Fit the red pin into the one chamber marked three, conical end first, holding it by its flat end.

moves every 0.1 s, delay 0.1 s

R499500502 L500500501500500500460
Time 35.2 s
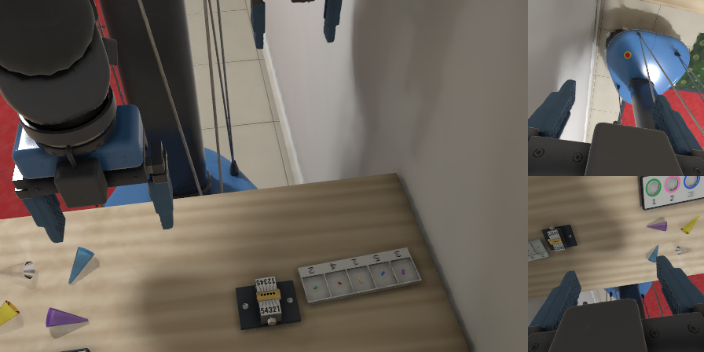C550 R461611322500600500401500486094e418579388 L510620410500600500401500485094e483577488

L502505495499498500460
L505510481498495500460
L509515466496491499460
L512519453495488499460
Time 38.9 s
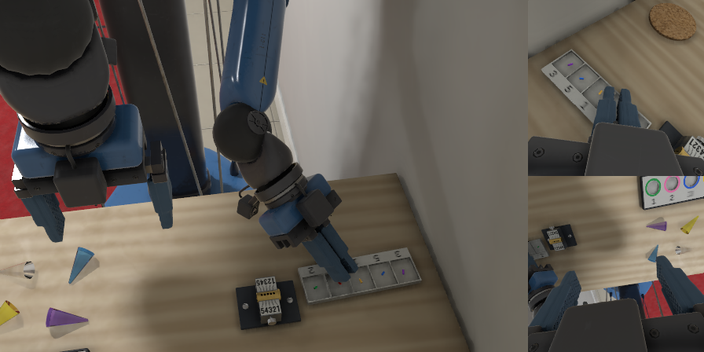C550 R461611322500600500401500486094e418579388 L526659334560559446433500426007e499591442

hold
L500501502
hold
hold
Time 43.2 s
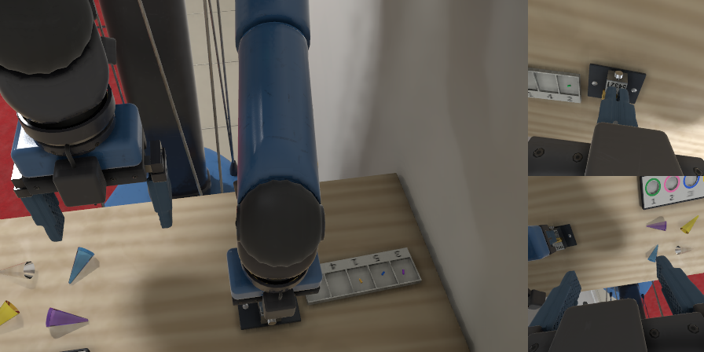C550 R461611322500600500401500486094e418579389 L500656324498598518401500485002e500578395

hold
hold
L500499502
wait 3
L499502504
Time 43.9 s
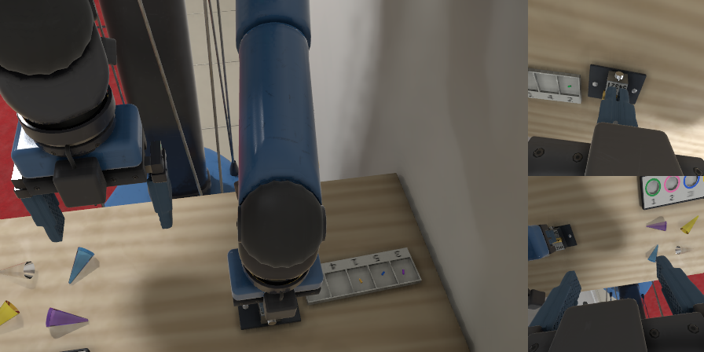C550 R461611322500600500401500486094e418579389 L500656323498598518401500484002e500578395

L499505505
L499505505
L500503504
L500502504
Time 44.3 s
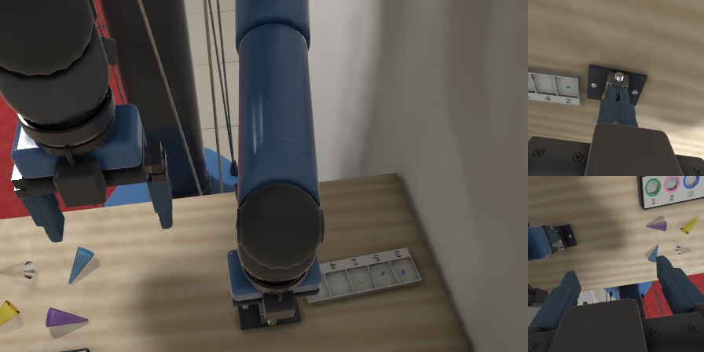C550 R461611322500600500401500486094e418579388 L500658324498598518401500484002e500578395

hold
hold
hold
L499501503
L499502503
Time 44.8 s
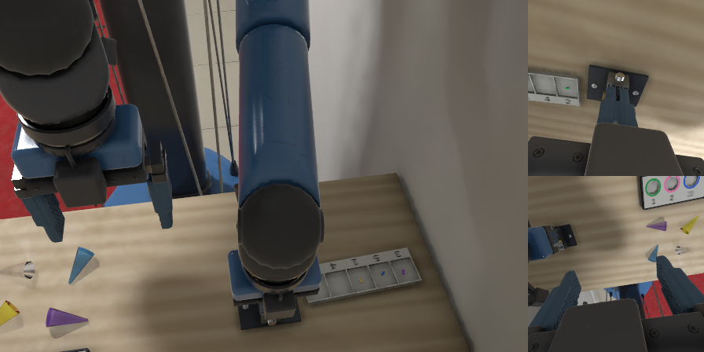C550 R461611322500600500401500486094e418579389 L500659325498598518401500484002e500578395

hold
L500500502
hold
hold
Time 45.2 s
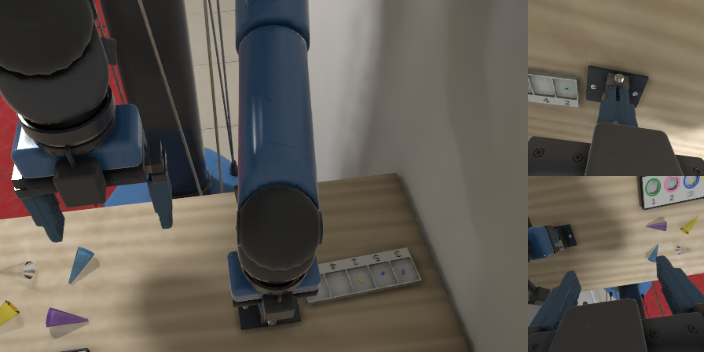C550 R461611322500600500401500486094e418579389 L500659325498598518401500484002e500578395

hold
L500499503499501500510
hold
L500500503500500500500
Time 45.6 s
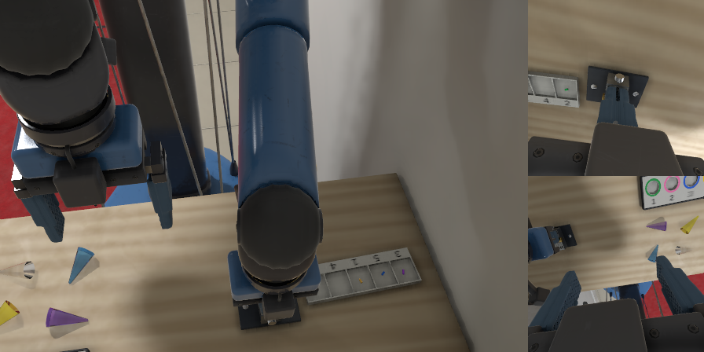C550 R461611322500600500401500486094e418579389 L500659325498599517401500485006e500579396

hold
hold
hold
hold
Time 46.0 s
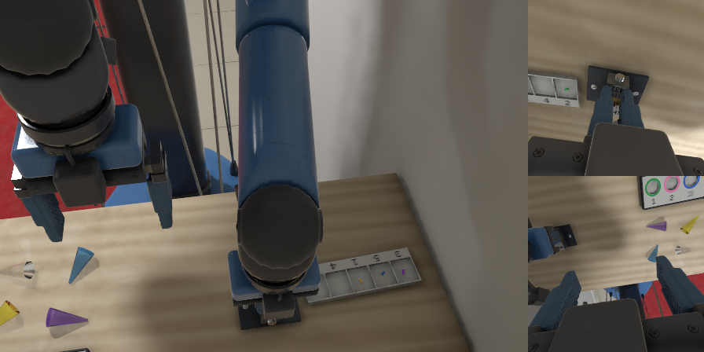C550 R461611322500600500401500486094e418579389 L500659325498598517401500485012e500578395

hold
hold
hold
hold
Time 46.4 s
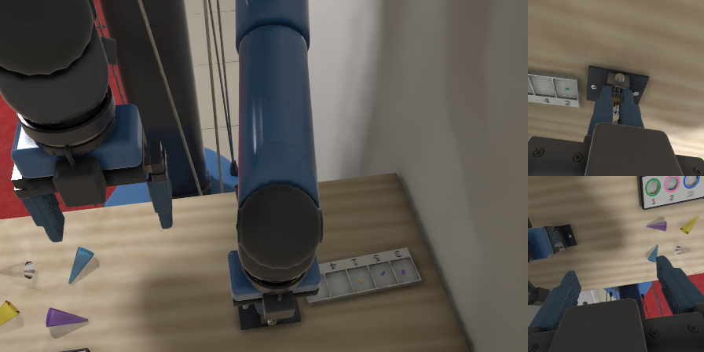C550 R461611322500600500401500486094e418579389 L500659325498598517401500485012e500578395

hold
hold
L499499502496507500500
L498498502491515500500
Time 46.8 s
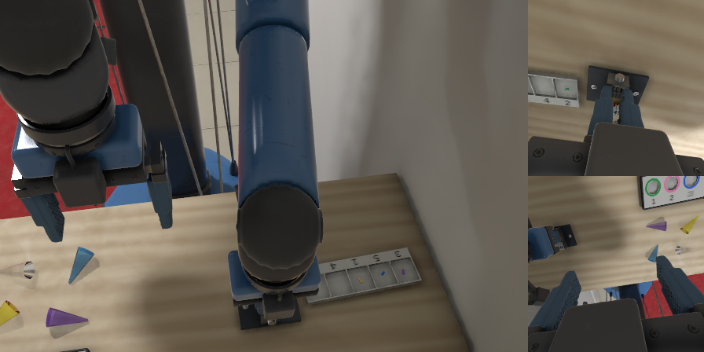C550 R461611322500600500401500486094e418579389 L500659325498599515401500489012e500579397

L497497501488524500500
L497498502486532501500
L496498502487536503500
L496499503490537503500
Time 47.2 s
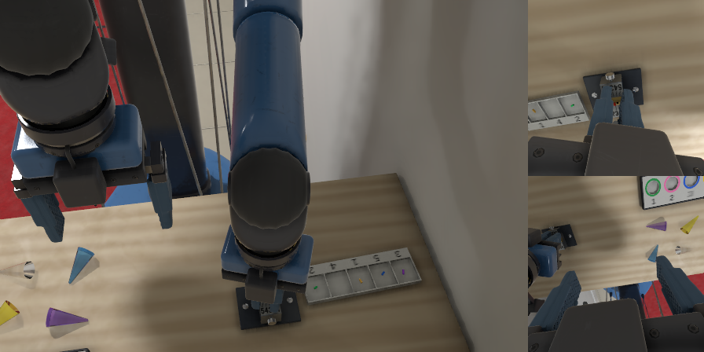C550 R461611322500600500401500486094e418579388 L499658325498600497406499533012e499585409

L497500503494538502500
L497502503498537501500
L498502502500533500500
L498501503500528500500
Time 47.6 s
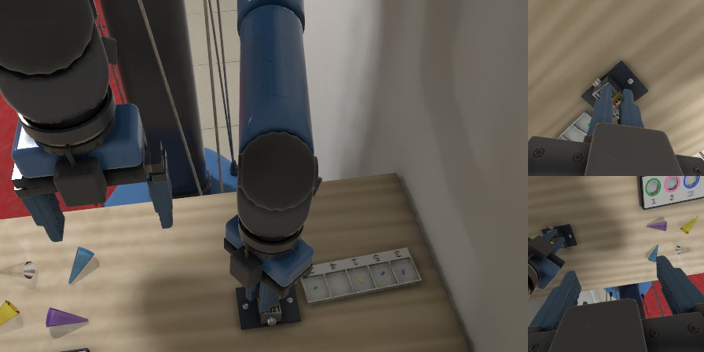C550 R461611322500600500401500486094e418579389 L498658325494600494432500574012e500586412

L499500503500521500500
L499500503500514500500
L500500503500507500500
hold
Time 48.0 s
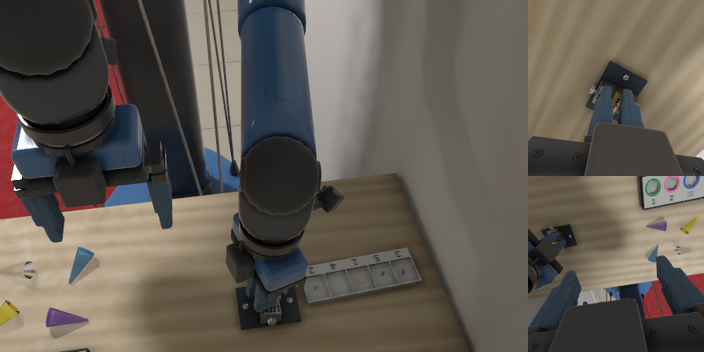C550 R461611322500600500401500486094e418579388 L497659326492600496456500590012e500586411

hold
hold
L500501501
hold
L500501501
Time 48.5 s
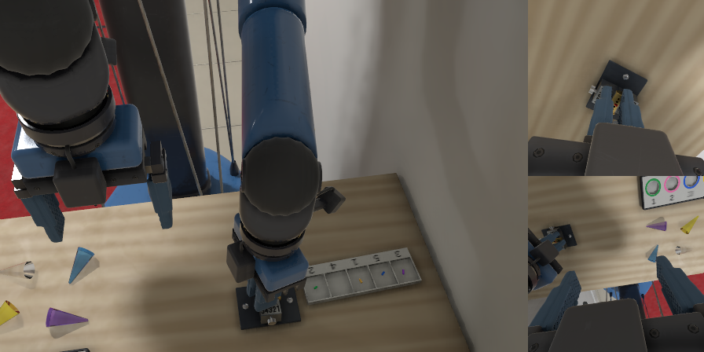C550 R461611322500600500401500486094e418579389 L497659326492600496456500590012e500586411

L500500501
hold
L500499501
hold
L500500500
hold
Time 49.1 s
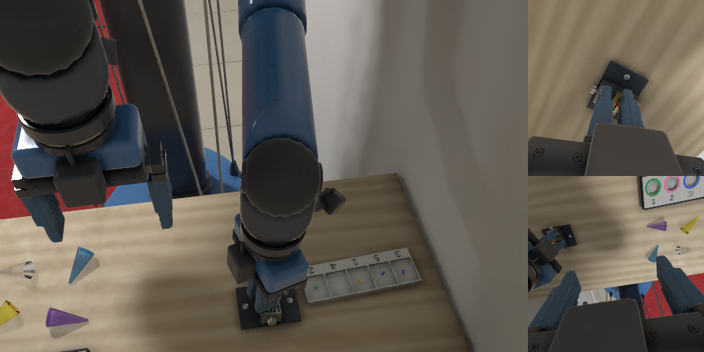C550 R461611322500600500401500486094e418579389 L498659325492600496456500590012e500586410

hold
hold
hold
L499499502
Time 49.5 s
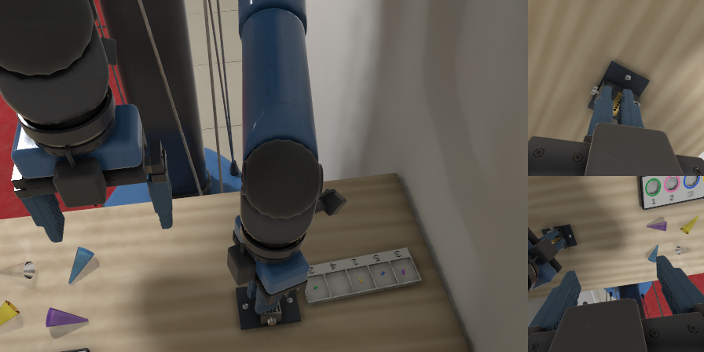C550 R461611322500600500401500486094e418579388 L498659325492600496456500590012e500586410

hold
hold
L499500501
hold
hold
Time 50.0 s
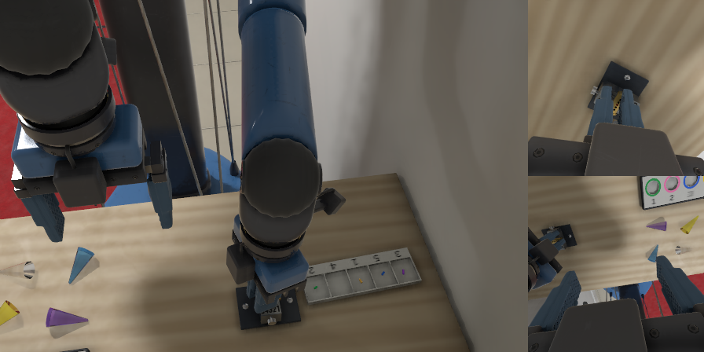C550 R461611322500600500401500486094e418579389 L497658325492600496456500590012e500585410

hold
L500488502500500500540
L500475503500499500540
L499468506500498500540
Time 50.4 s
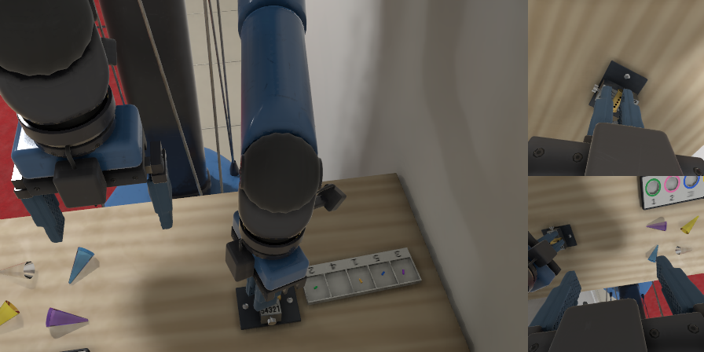C550 R461611322500600500401500486094e418579388 L497653325492600496456500590016e500586411

L499468507500497500540
L499474506500498500540
L499483505500499500540
L499492503500499500535
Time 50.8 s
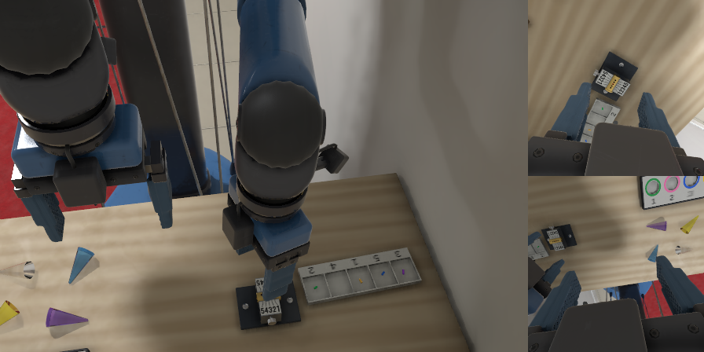C550 R461611322500600500401500486094e418579389 L497642327492600496453500588074e500587414

hold
hold
hold
L500500502
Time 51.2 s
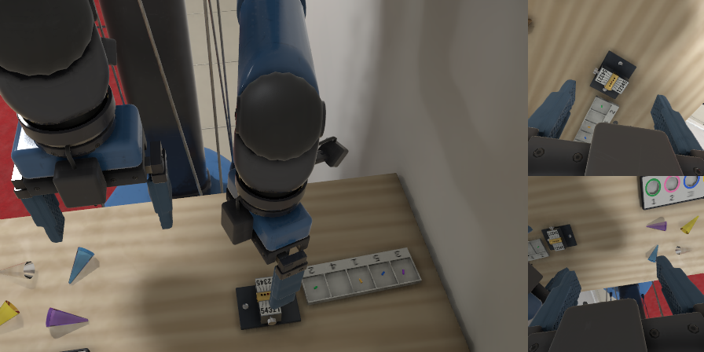C550 R461611322500600500401500486094e418579388 L497641327492600496452500588094e500587414

hold
hold
hold
hold
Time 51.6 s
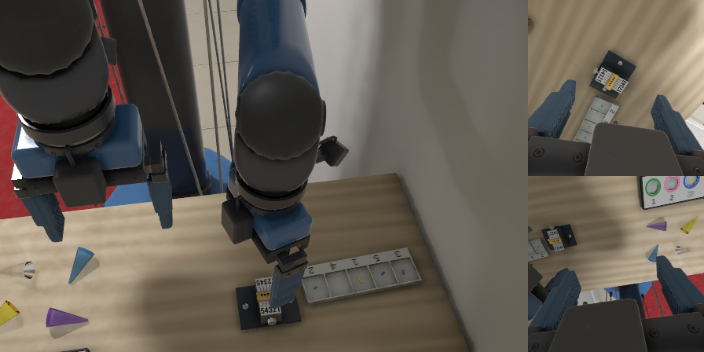C550 R461611322500600500401500486094e418579389 L497641327492600496452500588094e500587414

hold
hold
hold
hold
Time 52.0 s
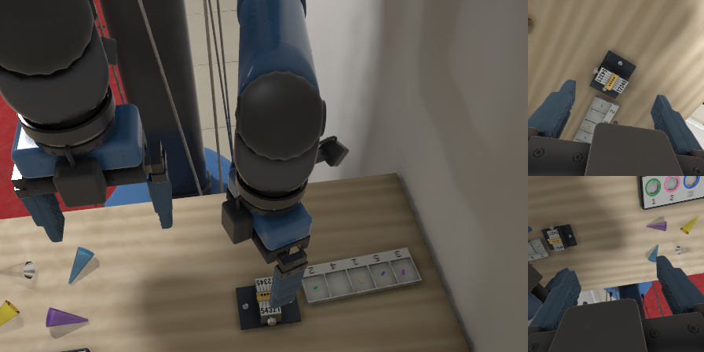C550 R461611322500600500401500486094e418579389 L497641327492600496452500588094e500587414

done
